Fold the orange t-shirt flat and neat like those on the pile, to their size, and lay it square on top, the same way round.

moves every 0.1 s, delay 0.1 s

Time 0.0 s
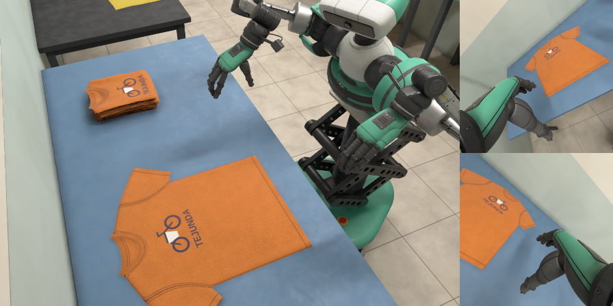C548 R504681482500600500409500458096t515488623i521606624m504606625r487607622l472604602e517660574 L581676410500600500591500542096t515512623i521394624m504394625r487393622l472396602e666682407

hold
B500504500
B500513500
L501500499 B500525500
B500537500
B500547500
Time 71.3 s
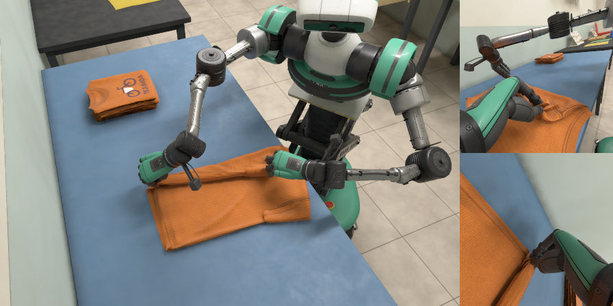C548 R445730433483591538407499462000t514542624i522549625m503548625r488547622l472549609e487681509 L535727449474579556590541483000t515463625i522448626m508447627r487453622l472451609e646720439

L500501500
L500500500500500500500
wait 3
R500499501
hold
hold
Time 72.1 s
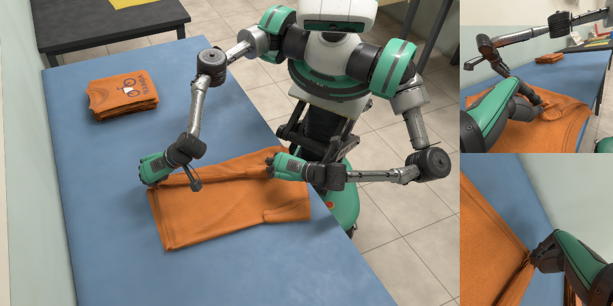C548 R445730433483591539408498462000t514542624i522549625m503548625r488547622l472549609e487681509 L535728449474579556589541483000t515463625i522448626m508447627r487453622l472451609e646720439

R500499500
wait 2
R499498502499500500500 L498495505499500499500
R499496504498500499500 L497490509497500499500
R498494506497500498500 L495485513496500498500
R497494508496500498500 L494483514495500498500
R496494508496500498500 L493481517494500498500
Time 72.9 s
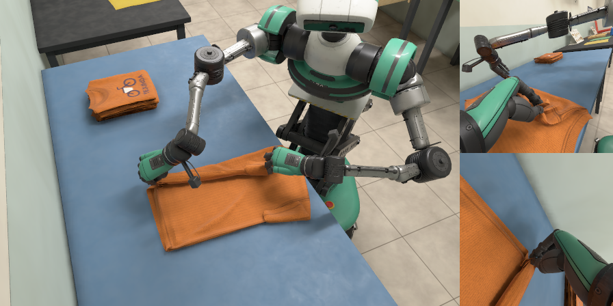C548 R445729434483592537408499462000t514542624i522549625m503548625r488547622l472549609e485680511 L534725451475581554590540482000t515463625i522448626m508447627r487453622l472451609e646719438

R496494509496500498500 L492481519494500497500
R496494509495500498500 L491482521493500497500e488486491
R495495510494500498500 L490483523493500497500e486485491
R494496511494500497500 L490487526493500496500
R494497512495500497500 L489491528492500496500
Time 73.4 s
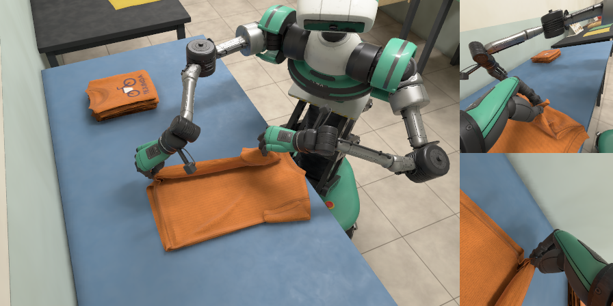C548 R443725438487595528408498462000t514542624i522549625m503548625r488547622l472549609e478679520 L530715462480588543592532477000t515463625i522448626m508447627r487453622l472451609e640712434

R494499513495500497500 L488495529492500496500
R494500514494500497500 L487498530491500496500
R494501514494500497500 L486501533491500496500
R494502514495500497500 L486502534492500496500
R493503514495500498500 L487503533492500496500
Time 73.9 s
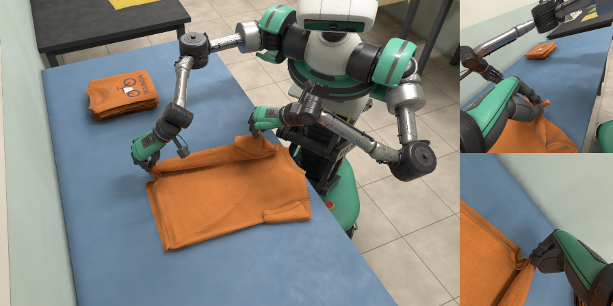C548 R440725444491598519407499462000t514542624i522549625m503548626r488547622l472549609e472680532 L525714475486594530594522474000t515463625i522448626m508447627r487453622l472451609e626707431

R493503514495500498500 L487503531492500497500
R494503513495500498500 L487504529492500497500
R495503512495500498500 L489505527493500497500
R495504511496501498500 L490508524494500497500
R495505510497501498500 L491510522494500497500
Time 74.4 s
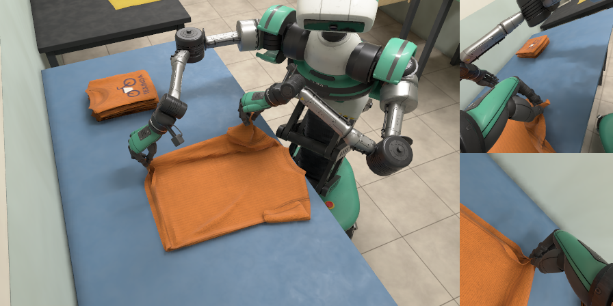C548 R437727451495600509407499462000t514542624i521549625m503548626r488547622l472549609e468681542 L518716492493599515595511471000t515463625i522448626m508447627r487453622l472451609e609703433

R496506509497500498500 L492512520495500498500
R496507509497500498500 L492514518495500498500e482495506
R497507508497500499500 L493515516496500498500
R498506506497500499500 L494514514496500498500
R497506506498500499500 L496513511497501499500
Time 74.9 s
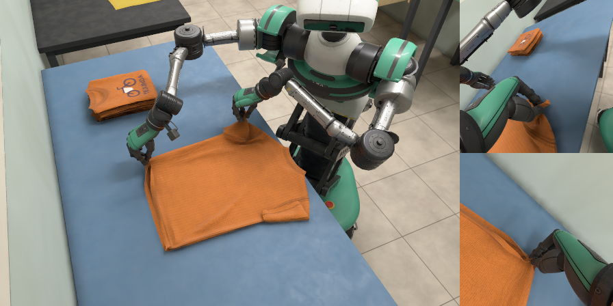C548 R435730456499600503407500463000t514542624i521549625m502548626r488547622l472549609e466683549 L513723502498600505595504470000t515463625i522448626m508447626r487453622l472451609e599700437

R498505505 L496512509497500499500
R498504504499500499500 L497511508498500499500
R499504503 L498509507498500499500
R499502502499500500500 L499505504
hold
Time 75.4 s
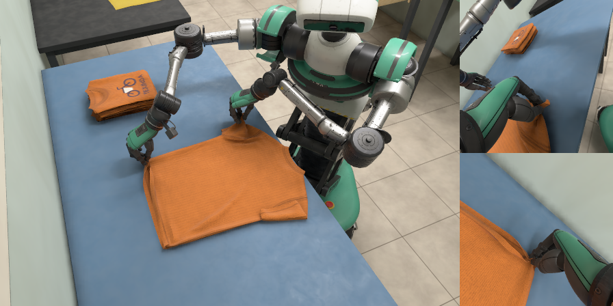C548 R433733458500600501407500463000t514542624i521549625m502548626r488547622l472549609e466684553 L512730507500600500595500470000t515463625i522448626m508447626r487453622l472451609e594701440

hold
hold
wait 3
R499500500t506536480i497480490m502491494r500502500l500503500
R498500499t503515492i499496497m501502498r499511501l499509501
R497500499t502492499i500512500m501514500r499520502l499516501
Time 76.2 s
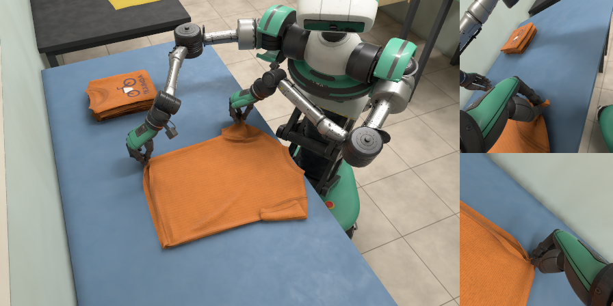C548 R433733458500600500407500463000t514542624i522549625m502548626r488547622l472549609e466684553 L511730507500600500595500470000t515463625i522448626m508447626r487453622l472451609e593701440

R497500499t501484501i499517501m501515501r499516500l499516500
R496500499t502482501i499517499m501516500r501510499l501511499
R495500498t500488501i499510500m501509500l501506499
R494500498t500497500i500502500m501503500r501502499
R493499497l501501500
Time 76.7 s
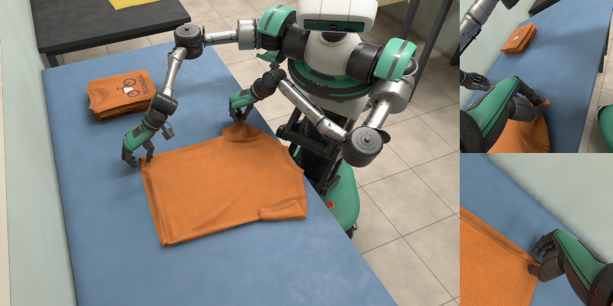C548 R431734457500600500407500463028t515525624i521569625m504568625r488567622l472569609e466684552 L511730507500600500595500470000t515463625i522448626m508447626r487453622l472451609e593701440

R491499496
R490499496
R490499497
R492499497
R494498498
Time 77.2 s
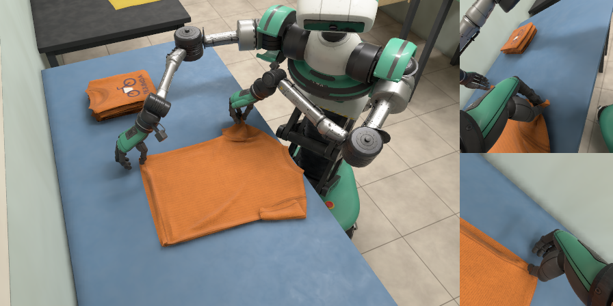C548 R426734455500600500407500463026t515526624i521567626m504567626r488567621l473569609e467685549 L511730507500600500595500470000t515463625i522448626m508447626r487453622l472451609e593701440

R495496499499499501500
R496492499498496503500
R497487500498495504500
R498483501498493505500
R499481501498492504500
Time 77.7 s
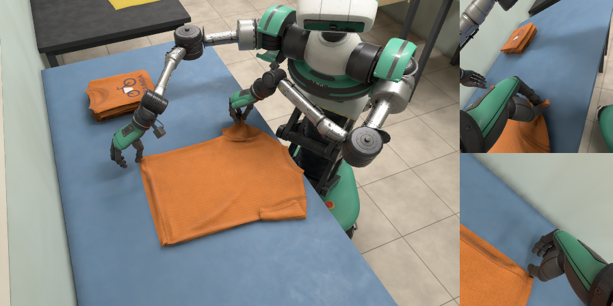C548 R423730455496600498410495458026t515526624i521567626m504567626r488567621l473569609e466684550 L511730507500600500595500470000t515463625i522448626m508447626r487453622l472451609e593701440

R499480502499493503500
R500480502499493501500
R502480503499493500500
R503479504500494500500
R505477505500494500500
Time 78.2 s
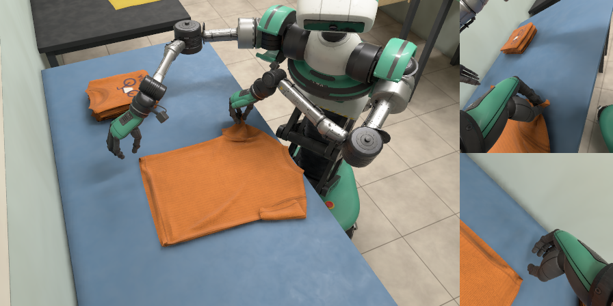C548 R423719456493600495416491446026t515526624i521567626m504567626r488567621l473569609e466682555 L511730507500600500595500470000t515463625i522448626m508447626r487453622l472451609e593701440

R506476506500493500500
R507475508500493500500
R508476508500494500500
R505484505
hold
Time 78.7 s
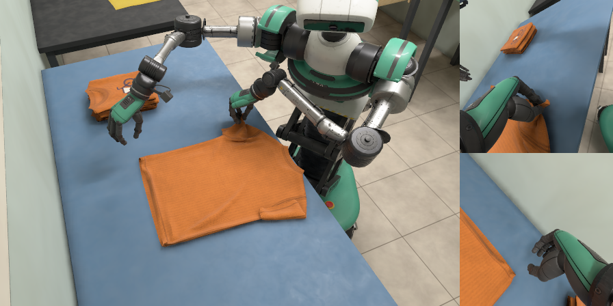C548 R427707459493600494423491437026t515526624i521567626m504567626r488567621l473569609e466679560 L511730507500600500595500470000t515463625i522448626m508447626r487453622l472451609e593701440

hold
L500500500
hold
hold
R501500500500499499500
R502500499499499499500
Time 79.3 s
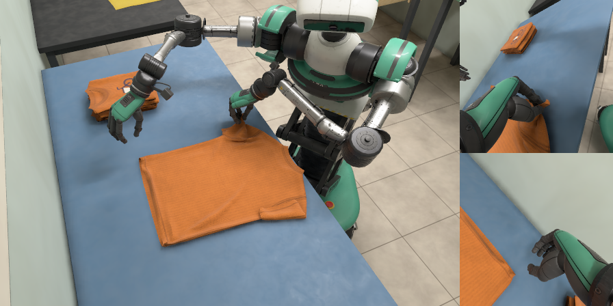C548 R427707459493600494423491437026t515526624i521567626m504567626r488567621l473569609e466678560 L511730507500600500595500470000t515463625i522448626m508447626r487453622l472451609e593701440

R504501497498499497500
R508503494497499495500
R511504491495499493500e500498500
R514504488493499491500e500497500
R517503486492499489500e500499499
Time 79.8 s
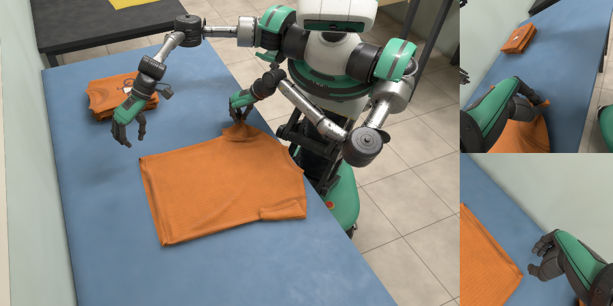C548 R430708457500599490424493436026t515526624i521567626m504567626r488567621l473569609e466678560 L511730507500600500595500470000t515463625i522448626m508447626r487453622l472451609e593701440

R520504484490498486500e500501499
R523503483489499484500e500502500
R525501482488500482500e500502500
R527499480486500479500e500501500
R527495478485502477500e500502500
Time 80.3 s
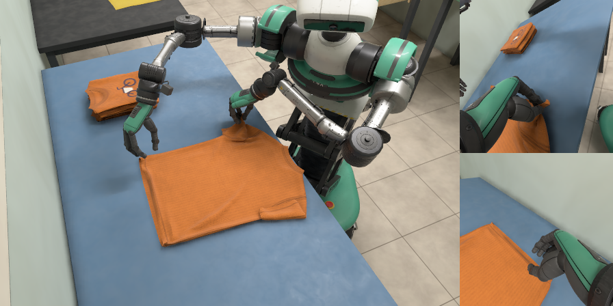C548 R444710446529591470424503435026t515526624i521567626m504567626r488567621l473569609e466679559 L511730507500600500595500470000t515463625i522448626m508447626r487453622l472451609e593701440

R526491478484503475500e500502500
R524488479484505472500e500503500
R520482479483507470500e500502500
R516479480483509468500e500503499
R509476481482511466500e500503500
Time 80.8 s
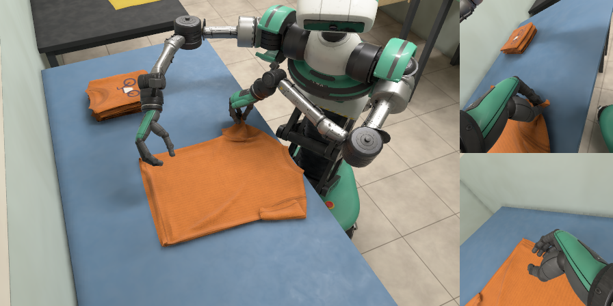C548 R457702433562554444425521438026t515526624i521567626m504567626r488567621l473569609e466679559 L511730507500600500595500470000t515463625i522448626m508447626r487453622l472451609e593701440

R501475483482513463500e500503500
R492477485483515461500e500503499
R482478488484518460500e500503499
R471482491485521459500e500503499
R462488496486523458500e500503500
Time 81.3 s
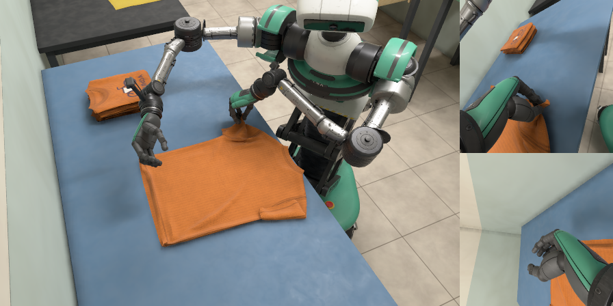C548 R453687424557488419435553446026t515526624i521567626m504567626r488567621l473569609e466681558 L511730507500600500595500470000t515463625i522448626m508447626r487453622l472451609e593701440

R454497501488525457500
R458502504489523460500
R477499503490517467500
R493498502492512473500e500507500
R500501502495510475500e500509501
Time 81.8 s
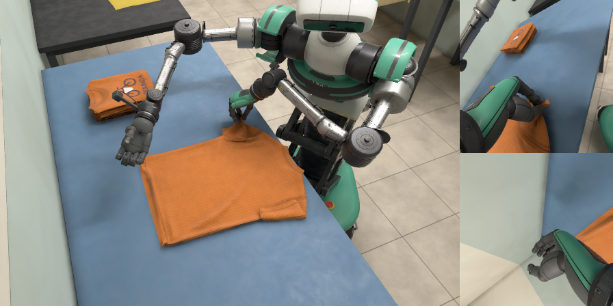C548 R433684425501448414463579452026t515526624i521567626m504567626r488567621l473569609e466683558 L511730507500600500595500470000t515463625i522448626m508447626r487453622l472451609e593701440

R500509503498509474500e500509502
R495508507498506472500e500506504
R490505510496504470500e500503508
R489501512494502470500e500501509
R491501512494502470500e500502509
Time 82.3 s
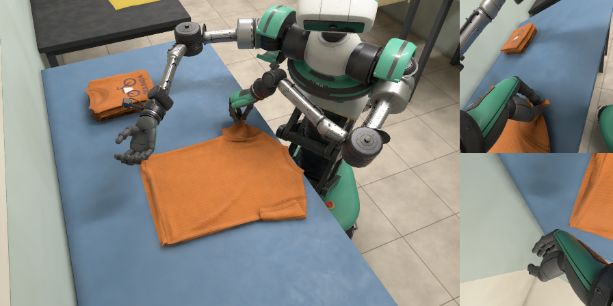C548 R429687428465452420500586449026t515526624i521567626m504567626r488567621l473569609e466686560 L511730507500600500595500470000t515463625i522448626m508447626r487453622l472451609e593701440

R492498512493502471500e500501509
R494498511493501471500e500500508
R495497511493500472500e501502510
R490507515493503465500e501501511
R481527525493509451500e501501516
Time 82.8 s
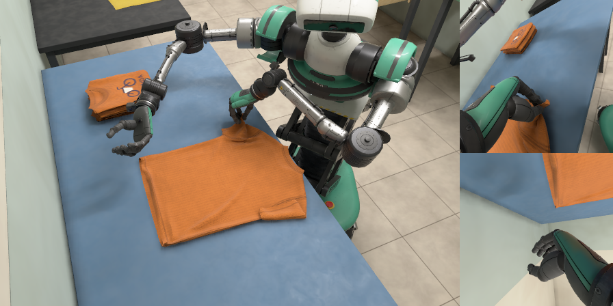C548 R425687434444465425537571440026t515526624i521567626m504567626r488567621l473569609e466687565 L511730507500600500595500470000t515463625i522448626m508447626r487453622l472451609e593701440

R477540532494514442500e501501517
R484536525499514446500
R494521513504512455500
R502513507508511461500
R505509508510512464500
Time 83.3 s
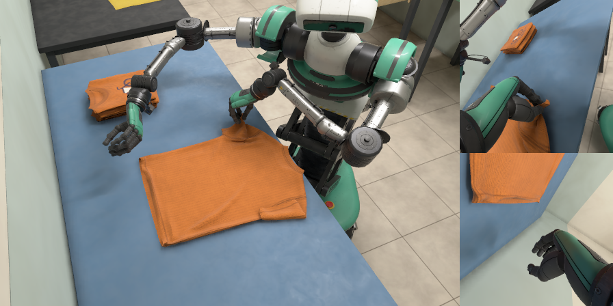C548 R416705446424531443564514424026t515526624i521567626m504567626r488567621l473569609e466687570 L511730507500600500595500470000t515463625i522448626m508447626r487453622l472451609e593702440

R507507510510513467500
R509505511509513469500
R511502511508512472500e499500490
R511500511508512474500
R511500511508511477500
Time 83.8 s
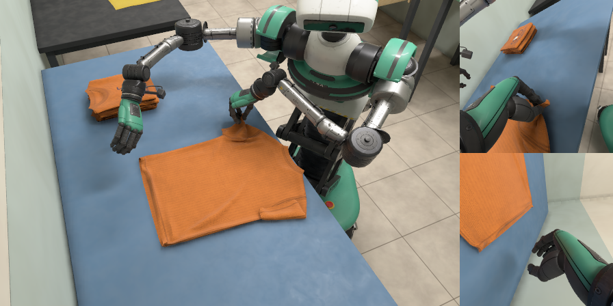C548 R422710453446577466548495412026t515526624i521567626m504567626r488567621l473569609e466685565 L511730507500600500595500470000t515463625i522448626m508447626r487453622l472451609e593702440

R511498510508511480500
R511498509507510482500
R509497509506509485500
R508497508506507487500
R506497506505506490500e500501495
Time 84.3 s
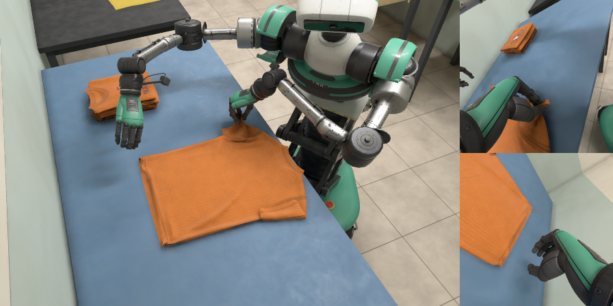C548 R428710458471595485529493404026t515526624i521567626m504567626r488567621l473569609e466684562 L511730507500600500595500470000t515463625i522448626m508447626r487453622l472451609e593701440

R505497504504505493500
R504499503503503495500
R502498502501501497500
R501499502
hold
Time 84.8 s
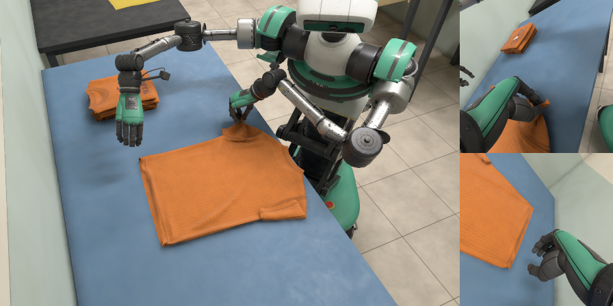C548 R430710460481598491523496403026t515526624i521567626m504567626r488567621l473569609e466684560 L511730507500600500595500470000t515463625i522448626m508447626r487453622l472451609e593702440

hold
hold
R501503500
R502508501501499500500
R503513503502498499500
R503516503502498499500
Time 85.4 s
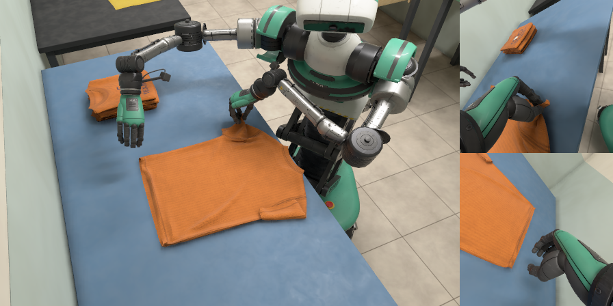C548 R431712461481598492523496403026t515526624i521567626m504567626r488567621l473569609e466684561 L511730507500600500595500470000t515463625i522448626m508447626r487453622l472451609e593702440

R503519503501498499500
R504521503501498499500
R504523503502498499500
R503524502501498500500
R503524502501498500500
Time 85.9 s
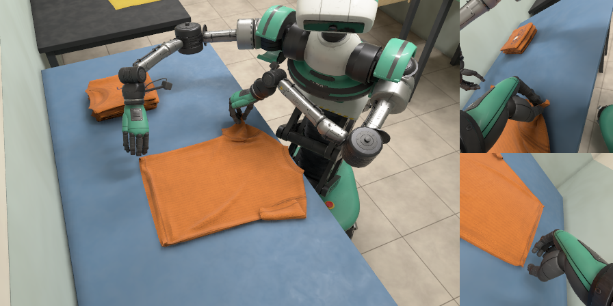C548 R432723462483598494527499404026t515526624i521567626m504567626r488567621l473569609e466687562 L511730507500600500595500470000t515463625i522448626m508447626r487453622l472451609e593702440

R503522502
R502520502
R502518502
R501514501
R501511500
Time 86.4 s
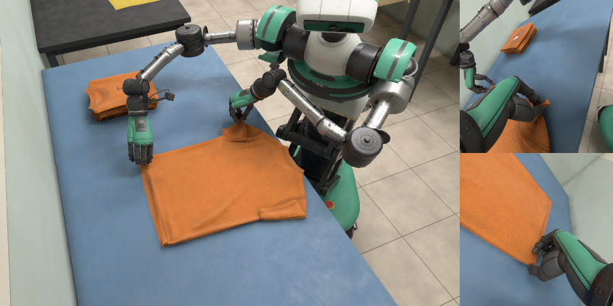C548 R434734463484598494528499404026t515526624i521567626m504567626r488567621l473569609e466691564 L511730507500600500595500470000t515463625i522448626m508447626r487453622l472451609e593702440

R501506500
hold
hold
hold
hold
R499503501496500498500t500501500i501500500m500498500r500499500l500499500
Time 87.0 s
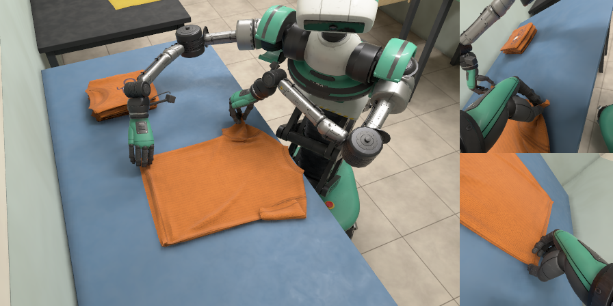C548 R434735463483598494528499404025t515526624i521566625m504567626r488567621l473569609e466691564 L512730507500600500595500470000t515463625i522448626m508447626r487453622l472451609e593702440

R499504501493500496500t500505500i501496500m500494500r500495500l500495500
R500503501494500497500
R501504498i500495500m500494499r500495500l500495500
R501504496t501505500i500495500m500494500r500495500l500495500
R501504495t501505500i500495500m500495500r500495500l500495500
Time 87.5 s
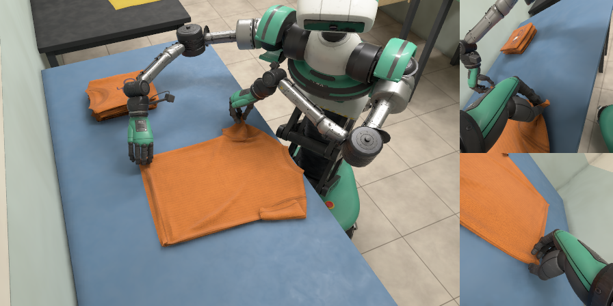C548 R434735463487598486528490404016t514529624i521561625m504560625r488562621l472563609e467692567 L512730507500600500595500470000t515463625i522448626m508447626r487453622l472451609e593702440

R501504496t501505500i500495500m500495500r500495500l500494500
R502504496t501506500i500495500m500494500r500495500l500494500
R502504496t501506500i500495500m500495500r500495500l500494500
Rt502506500i500495500m500494500r500495500l500494500
R501504497t502507500i500494500m500495500r500495500l500494500
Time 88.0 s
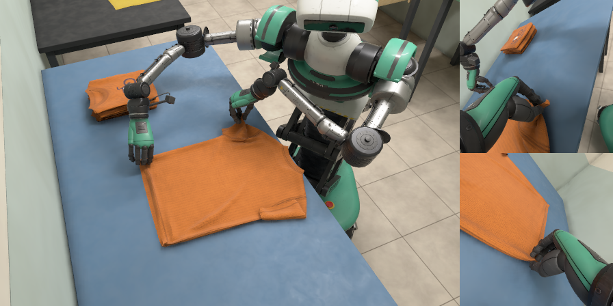C548 R434735461487598486528490404002t513535625i521553626m504551626r488554622l472554610e466693565 L512730507500600500595500470000t515463625i522448626m508447626r487453622l472451609e593702440

Rt502508500i500494499r500495500
Rt502510499r500495500
Rt502508498i499497499m500497498r500497500
Rt504524492i498489496m501492496
Rt506538481i497481491m502488493
Rt508548472i497475486m502485491
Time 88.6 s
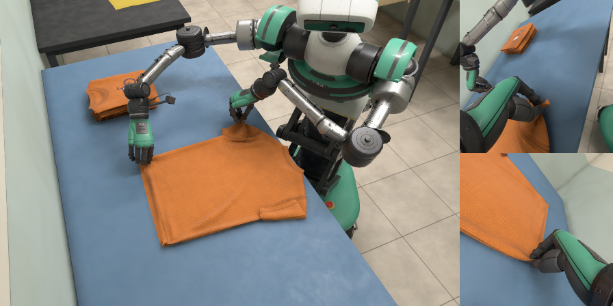C548 R435735461487598486528490404000t513536626i521550625m503550627r488547622l472549610e466693565 L512730507500600500595500470000t515463625i522448626m508447626r487453622l472451609e593702440

hold
Ri497476487m504486492
Rm502485491
hold
R501502500501500500500i497476487 L500498499
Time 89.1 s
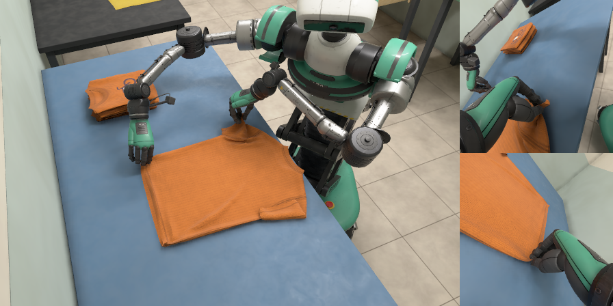C548 R435735460487598486528490405000t513540625i521549625m504550627r488547622l472549610e466693565 L512730507500600500595500470000t515463625i522448626m508447626r487453622l472451609e593702440

R501500499502500501500 L501496497501500500500
R501498499503499502500 L502493495503500501500
R501495498503499503500 L503490494504500502500
R501492498504500503500t507541477i497478489m501485492 L504488493504500502500
R502491497505500504500t506534483i497482491m501487493 L504488491504500502500
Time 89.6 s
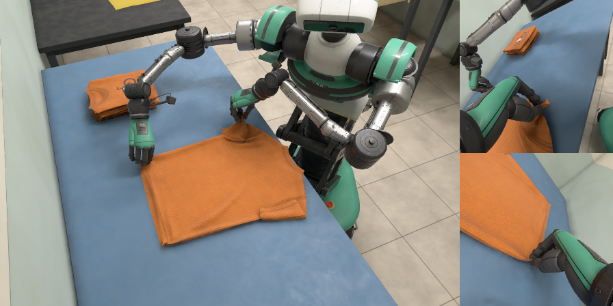C548 R435734460484598490529495404000t513540625i521549625m504551627r488547622l472549610e466692564 L512727505498600504595503470000t515463625i522448626m508447626r487453622l472451609e596702439

R502491496505499505500t505526489i498486494m501490495e499492490 L505488489505500502500
R503491494506499505500t505523491i498488495 L506488486505500502500
R503491494506499505500 L507489485505500503500
R504494493507499506500 L507490484506500503500
R503494492507499507500 L507491482506500503500
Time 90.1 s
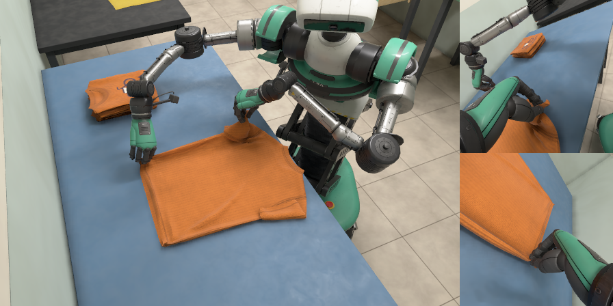C548 R436730458475597500530508405000t513540625i522549625m505551627r488547622l472549610e466689558 L515720499493599513595510471000t515463625i522448626m508447626r487453622l472451609e604703435

R504494491507499507500 L507492481506500502500
R504494491507499506500 L508493480505500502500
R505495490507499506500 L508494480505500502500
R505496490506499505500 L507495481505500502500
R504497491506499505500 L506496483504500502500
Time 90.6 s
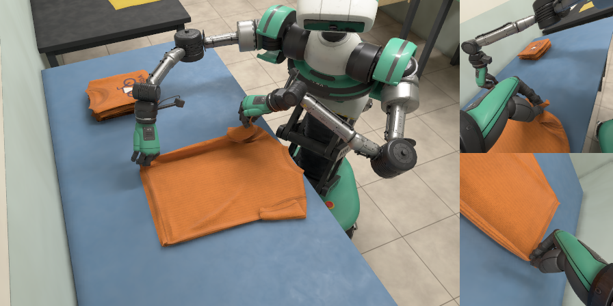C548 R437727453464593512530523407000t513540625i522549625m505551627r488547622l472549610e467686550 L518716489489597523595517472000t515463625i522448626m508447627r487453622l472451609e615706432

R503498492505500504500 L506497485503500502500
R503498493504500504500 L505498488503500501500
R502499496 L503499492
R501500499501499501500
hold
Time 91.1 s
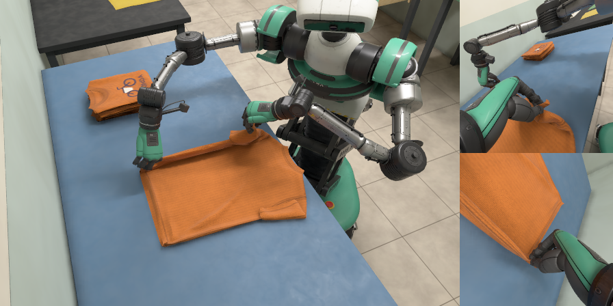C548 R438726450459589518529531409000t513540625i522549625m505551627r488547622l472549610e468685543 L520715482487595528594520473000t515463625i522448626m508447627r487453622l472451609e621707432

hold
hold
hold
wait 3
R501500498501500501500 L502500496501500501500
R502500496503500503500 L504500492502500502500
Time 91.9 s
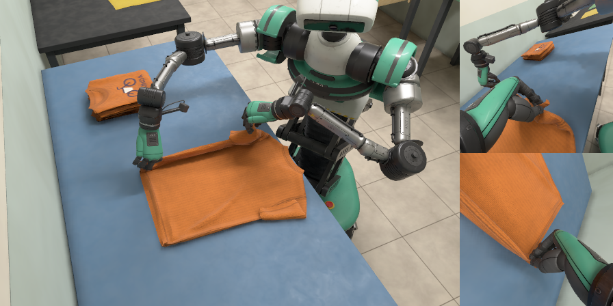C548 R438726450459589518529532410000t513540625i522549625m505551627r488547622l472549610e468685543 L520715482487595528594520473000t515463625i522448626m508447627r487453622l472451609e621707432

R503500494504499504500 L505500489503500502500
R504500493505499504500 L506501486504500502500
R503501492506499505500 L506503484505500502500
R504501491506499506500 L507504481505500502500
R504501491507499507500 L508505480506500503500
